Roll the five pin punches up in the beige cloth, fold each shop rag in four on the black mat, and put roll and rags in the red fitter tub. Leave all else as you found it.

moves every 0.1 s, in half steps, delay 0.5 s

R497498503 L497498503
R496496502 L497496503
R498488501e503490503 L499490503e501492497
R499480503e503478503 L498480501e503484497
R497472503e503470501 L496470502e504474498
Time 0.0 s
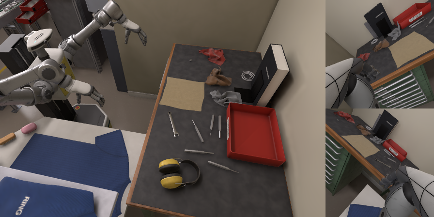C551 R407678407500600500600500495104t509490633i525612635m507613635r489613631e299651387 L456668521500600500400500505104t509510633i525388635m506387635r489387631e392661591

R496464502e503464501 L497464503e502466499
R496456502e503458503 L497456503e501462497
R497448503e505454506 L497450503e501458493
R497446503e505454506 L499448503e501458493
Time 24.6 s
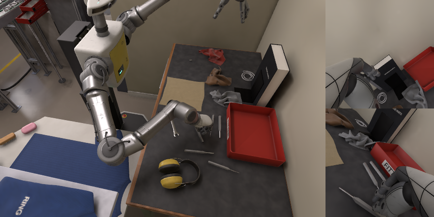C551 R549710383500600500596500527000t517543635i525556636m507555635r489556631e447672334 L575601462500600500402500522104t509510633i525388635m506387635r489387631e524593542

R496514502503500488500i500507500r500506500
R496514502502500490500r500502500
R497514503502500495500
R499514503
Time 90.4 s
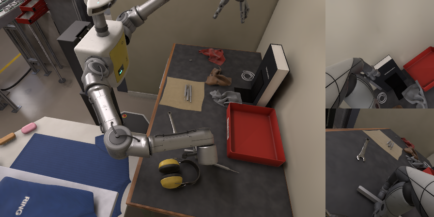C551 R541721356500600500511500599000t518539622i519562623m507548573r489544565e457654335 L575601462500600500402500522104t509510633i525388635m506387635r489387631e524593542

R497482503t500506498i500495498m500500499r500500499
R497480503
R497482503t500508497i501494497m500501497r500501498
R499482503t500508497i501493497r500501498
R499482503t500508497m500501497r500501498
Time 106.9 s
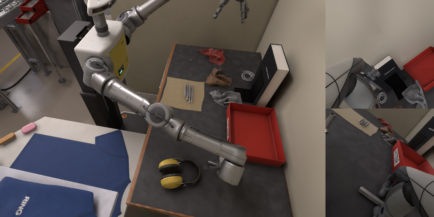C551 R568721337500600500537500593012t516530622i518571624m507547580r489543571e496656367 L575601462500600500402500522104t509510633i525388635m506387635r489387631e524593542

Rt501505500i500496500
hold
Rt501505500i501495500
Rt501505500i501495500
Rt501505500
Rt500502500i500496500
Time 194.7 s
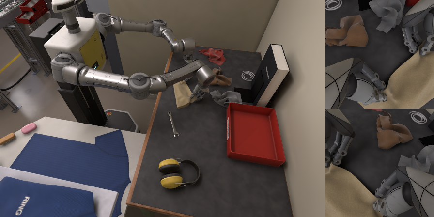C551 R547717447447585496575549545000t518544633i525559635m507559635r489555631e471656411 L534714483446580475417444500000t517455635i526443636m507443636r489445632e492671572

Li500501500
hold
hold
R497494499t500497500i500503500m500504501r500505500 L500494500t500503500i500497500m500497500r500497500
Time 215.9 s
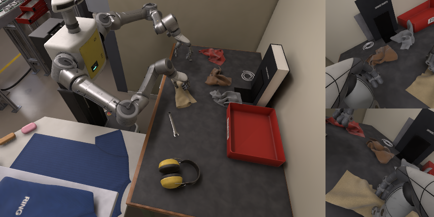C551 R527714467498600509599501511020t516535633i524570634m506572635r489579631e456673383 L532690514490599487401491512054t513484634i525414635m507414635r489414632e477657605

Rt499506498i500496499m500497500
Rt500507498i500495499m500496500r500499500
Rt500508497i500494498m500496499r500499500
Rt500509497i499494498r500498500
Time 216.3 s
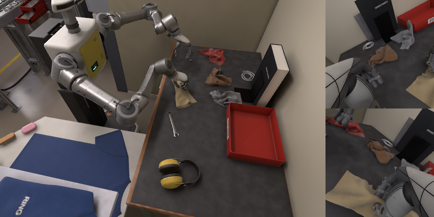C551 R527713467498600509599501511007t518543631i524564633m506567634r489578631e456673383 L532690514490599487401491512054t513484634i525414635m507414635r489414632e477657605

Rt500508497m500497499
Rt499505499i500495499m500498500
Rt499503499i500496499m500499500
Rt499502500i500497500
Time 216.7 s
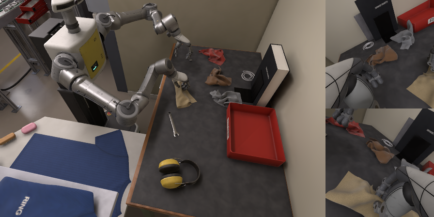C551 R527713467498600509599501511002t518546631i524563634m506564634r489577631e456673383 L532690514490599487401491512054t513484634i525414635m507414635r489414632e477657605

Rt499500500i500498500
Rt499498501i500499500m500500501
Rt499497501i500501500r500501501
Rt499497501m500501501
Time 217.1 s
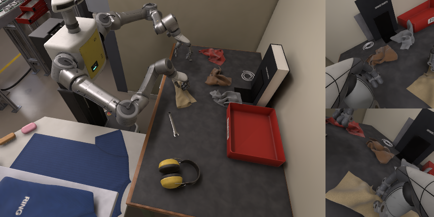C551 R527713467498600509599501511001t518545631i524562634m506563634r489575631e456673383 L532690514490599487401491512054t513484634i525414635m507414635r489414632e477657605

Rt499497501
Rt499497501i500501501
Rt499497501
Ri500501501
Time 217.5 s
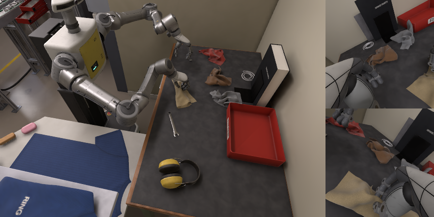C551 R527713467498600509599501511003t517543632i524562634m506563635r489575631e456673383 L532690514490599487401491512054t513484634i525414635m507414635r489414632e477657605

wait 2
Rt500502499i500498499m500499500r500499500
Rt501511497i500494498m500497499r500498499
Rt502519493i499489496m500495498r500497499
Rt502521492i498489496m500494498r500496499
Rt501518492i498490496m500495498
Rt501517493
Rt501517492i499489496m499495498r500498500
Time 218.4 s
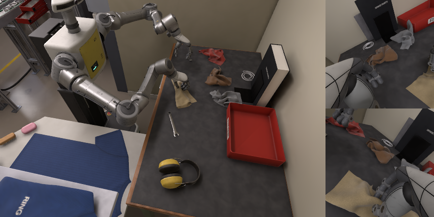C551 R527714467498600509599501511008t517539633i524563635m506563635r489576631e456673383 L532690514490599487401491512054t513484634i525414635m507414635r489414632e477657605

Rt501517492
Rt501518492
Rt501517493r500498500
Rt501518493m500495498
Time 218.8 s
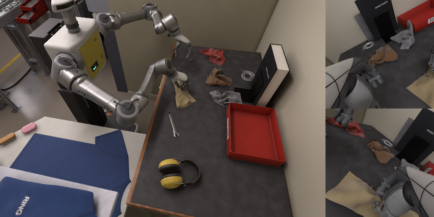C551 R527713467498600509599501511000t518545632i524561634m507561634r489572630e456673383 L532690514490599487401491512054t513484634i525414635m507414635r489414632e477657605

Rt501518492
Rt501518492i498488496m500494498r500499500
R497496499t501518492r500499500
R497494499t501518492
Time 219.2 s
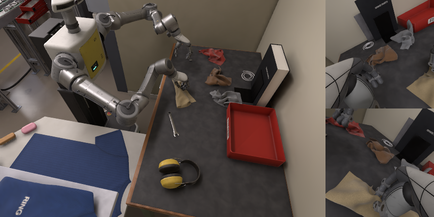C551 R527713467498600509599501511000t518545632i525561634m506561634r489570630e456673383 L532690514490599487401491512054t513484634i525414635m507414635r489414632e477657605

R497492499t502519492i498487495r500499500
R497492499t502519492m500494498r500499500
R497492499t502519492
R499490498t502519492r499499500
R499490498t502520491m500494497
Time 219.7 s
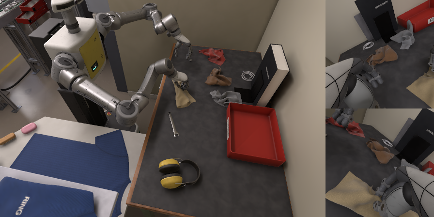C551 R527713467498600509599501511000t518545632i525561635m506560634r489568630e456673383 L532690514490599487401491512054t513484634i525414635m507414635r489414632e477657605

R497492499t502520491r500499500
Rt502520491r500499500
Rt502520491
Rt502520491r500499500
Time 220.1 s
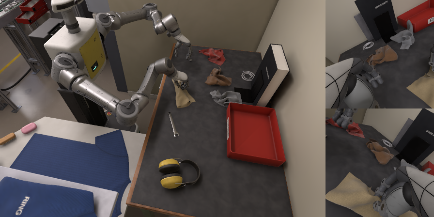C551 R527712467498600509599501511000t518545633i525560635m506560635r489567630e456672383 L532690514490599487401491512054t513484634i525414635m507414635r489414632e477657605

Rt502520491r500499500
Rt502520491
Rt502520491r500499500
Rt502520491r500499500
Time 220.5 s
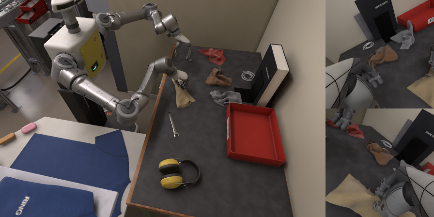C551 R527711467498600509599501511000t518545633i525561635m507560635r489565630e456672383 L532690514490599487401491512054t513484634i525414635m507414635r489414632e477657605

Rt502520491
Rt502520491r500499500
Rt502520491r500499500
Rt502520491
Rt502520491r500499500
R499498498t502520491r500499500
R503500497t502520491
R507500497t502520491r500499500
R507502497t502520491r500499500
R507502497t502520491i497487495
R509502496t502520491r500499500
R507500497t502520491r500499500
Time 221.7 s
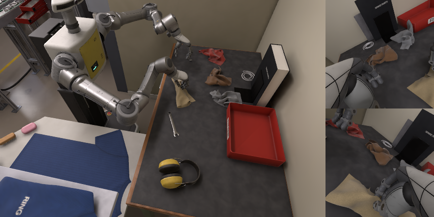C551 R527711467498600509599501511000t518545633i525561635m507560635r489563630e457672383 L532690514490599487401491512054t513484634i525414635m507414635r489414632e477657605

R503498497t502520491
Rt502520492r500499500
Rt502520492r500499500
Rt502520491i499486494
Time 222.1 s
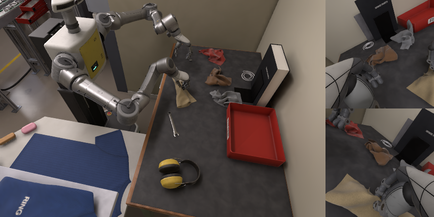C551 R530712466498600509599501511000t518545633i524561635m507559634r489562630e457672384 L532690514490599487401491512054t513484634i525414635m507414635r489414632e477657605

Rt502520491m500494497r500499500
Rt502520491i498485494r500499500
Rt502519491i497487495
Rt500509497i498499500m499491494r500497498
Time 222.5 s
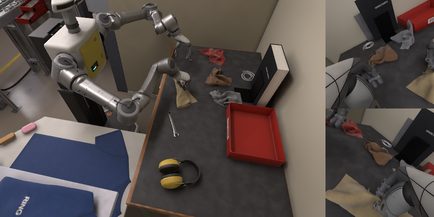C551 R531712466498600509599501511000t518546633i524561635m507559634r489561630e457672384 L532690514490599487401491512054t513484634i525414635m507414635r489414632e477657605

Rt495485504i498520504m498483478r500487487
Rt493464504i497536503m499483459r500480466
Rt492453502i495543500m500490454r500486452
Rt494461498i496533496m501503467r500497460
Rt496475496i494518496m501505485r501504475
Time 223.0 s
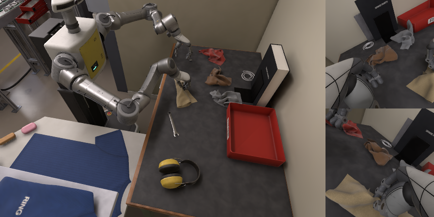C551 R531712466498600509599501511000t518546633i525561635m507559634r489559630e457672384 L532690514490599487401491512054t513484634i525414635m507414635r489414632e477657605

Rt498487497i496508497
hold
hold
Rr500500499
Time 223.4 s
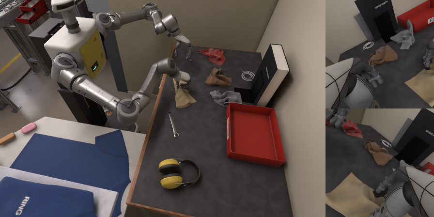C551 R531712466498600509599501511047t511508637i521600638m506543589r489539588e457672384 L532690514490599487401491512054t513484634i525414635m507414635r489414632e477657605

hold
hold
R495498498498500501500t501505501i500499500
R494500496t501509501i500496500
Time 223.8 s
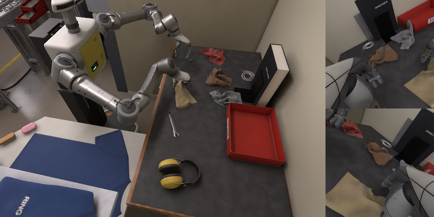C551 R531712466498600509599501511071t509490633i516609635m507547580r490543572e457672384 L532690514490599487401491512054t513484634i525414635m507414635r489414632e477657605

R491502495497500499500t502511501i500493500
R490502493495500498500t502511500i500495499
R490502493493500499500t502510499i500496498
R491502495t502510496i500495499
R489502496496500500500t502508495i500493497
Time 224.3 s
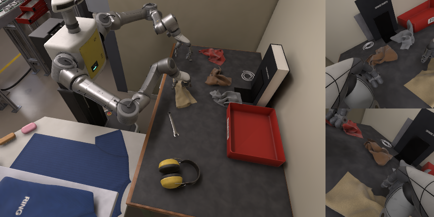C551 R530712466498600508599501511068t509492634i516606636m507547580r490543571e457672384 L532690514490599487401491512054t513484634i525414635m507414635r489414632e477657605

R489502494493500499500i500495498
R491504495t501502497i500495495
R491506495497500499500t500501500i500498500
R491506495t500507500i500492500m500500498r500500499
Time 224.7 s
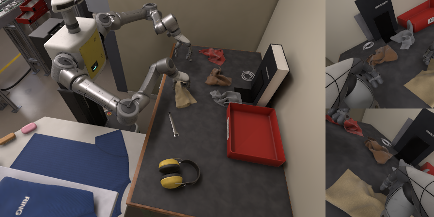C551 R529713465498600504599501511050t511506634i516598636m507547580r490543571e457672383 L532690514490599487401491512054t513484634i525414635m507414635r489414632e477657605

R494506496t500500499i500498497m500501500r499500500
R497508497t500503499i500497499
R497508497t500506499i501494499m500500498r500501498
R497506497t500498500i500502499m500500501r501500500
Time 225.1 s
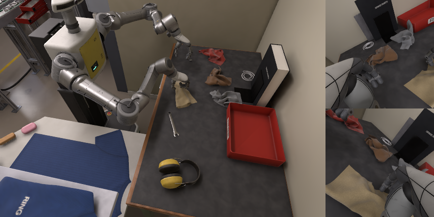C551 R527714464499600501599501511039t513513628i517590632m507547580r490543571e457672383 L532690514490599487401491512054t513484634i525414635m507414635r489414632e477657605

R495502498t499500500i500499499m500499500
R495502498t499502499i500496498m500500498r500500498
Rt499497500i499502499m500500501r500500501
Ri499503499m500500501
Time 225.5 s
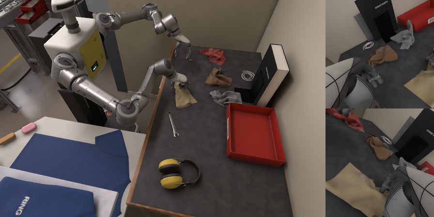C551 R527716463499600501599501511035t513516628i517587631m507548580r489543571e456673383 L532690514490599487401491512054t513484634i525414635m507414635r489414632e477657605

Rt499495500i499505499r500500502
hold
Ri501500500
hold
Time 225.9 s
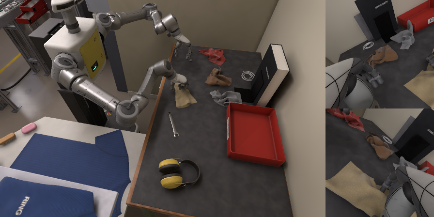C551 R526717463499600501599501511031t514518628i517585630m507547578r489544569e456674383 L532690514490599487401491512054t513484634i525414635m507414635r489414632e477657605

hold
R497500499
R499502498
R499504498
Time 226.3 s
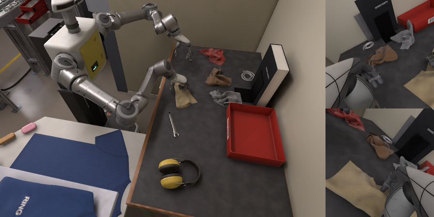C551 R526717463499600501599501511038t513513628i517588629m507547580r489544571e456674383 L532690514490599487401491512054t513484634i525414635m507414635r489414632e477657605

R499506498i499500500
R498508501
R498510501
R497510499i500498501e504496505
R497508499e503494501
R499504498i501497500e502502504
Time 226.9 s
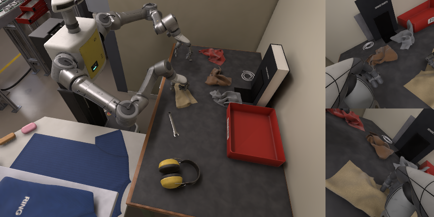C551 R527717463499600501599501511038t513513628i517589629m507547580r489544571e456674383 L532690514490599487401491512054t513484634i525414635m507414635r489414632e477657605

R497506499i501497500
R497506499
R497498499
hold
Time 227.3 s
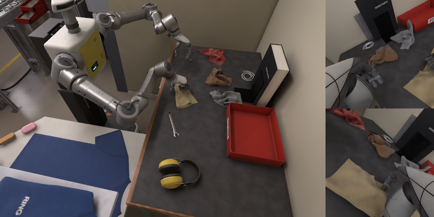C551 R527719463499600500599501511039t513513628i516590629m507547580r489544571e456674383 L532690514490599487401491512054t513484634i525414635m507414635r489414632e477657605

Ri501497500
hold
hold
Ri500498500
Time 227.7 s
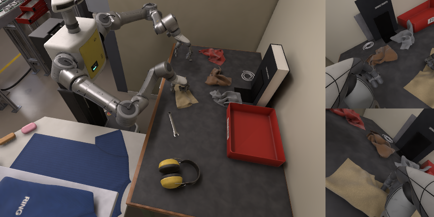C551 R527720463500600501599500511038t513513628i516589629m507547580r489544571e456675383 L532690514490599487401491512054t513484634i525414635m507414635r489414632e477657605

hold
R497500497t500501499i500498499
Rt500502500i500498500
Rt500507499i500494499m500500498r500500499
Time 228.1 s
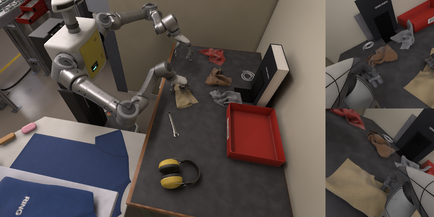C551 R527720463499600501599501511038t513513628i517588629m507547580r489544571e456675383 L532690514490599487401491512054t513484634i525414635m507414635r489414632e477657605

R496502500t501512498i501488498m500500496r500500497
Rt501517497i502482496
R497502499t501515497m500500497r500500497
Rt500512498i501488497m500500497r500500497
R497504499t500505499i501494499m500500497r500500497
R497506497t499502499i500499499m500500497r500500497
R497506497t500502499r500501498
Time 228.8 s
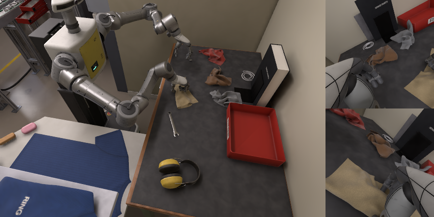C551 R527720463499600501599501511031t514518627i516584628m507547577r489544569e456675383 L532690514490599487401491512054t513484634i525414635m507414635r489414632e477657605

Rt500503499i500497499m500501500r500501500
Rt500503499i500497499m500500502
Rt500503499i500496499r500500502
R497504499498500501500t500503499
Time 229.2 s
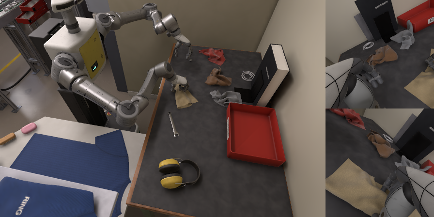C551 R527720463499600501599501511029t514519626i517582627m507547574r490544566e456675383 L532690514490599487401491512054t513484634i525414635m507414635r489414632e477657605

Rt500504499
Rt500504499i501496499
R497504497t500504499
Rt500504500
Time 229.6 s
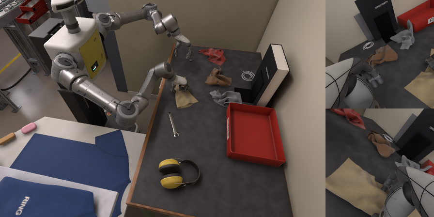C551 R527721463499600501599501511030t514519625i516583626m507547574r489545565e456675383 L532690514490599487401491512054t513484634i525414635m507414635r489414632e477657605

Rt500504499
Rt500504499
Rt500504499
Rt500504500i500495499
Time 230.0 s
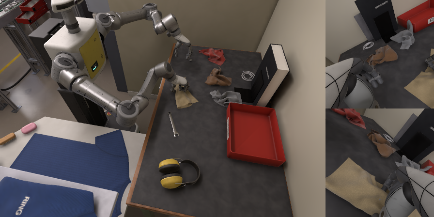C551 R527721463499600500599501511030t514519624i517583625m507547575r490544566e456675383 L532690514490599487401491512054t513484634i525414635m507414635r489414632e477657605

Rt500504500
Rt500504500
Rt500504499
Rt500504499
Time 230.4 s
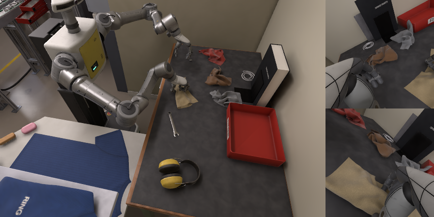C551 R527721463499600500599501511030t514519623i517583625m507547575r490544566e456675383 L532690514490599487401491512054t513484634i525414635m507414635r489414632e477657605

Rt500504499
Rt500504500
hold
hold
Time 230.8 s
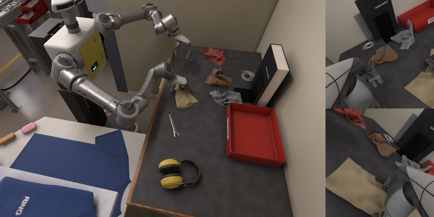C551 R527721463499600500599501511030t514519624i516583625m507547575r490544566e456675383 L532690514490599487401491512054t513484634i525414635m507414635r489414632e477657605

hold
Rt500504499
Rt500504499
Ri501495499
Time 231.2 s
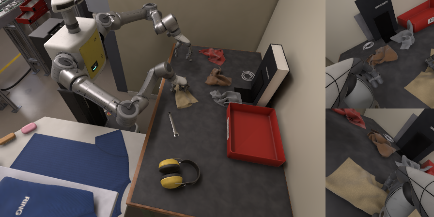C551 R527721463499600500599501511030t514519623i516583625m507547575r490544566e456675383 L532690514490599487401491512054t513484634i525414635m507414635r489414632e477657605

Rt500504500
R497498499t500504500
hold
hold
Rt500504499
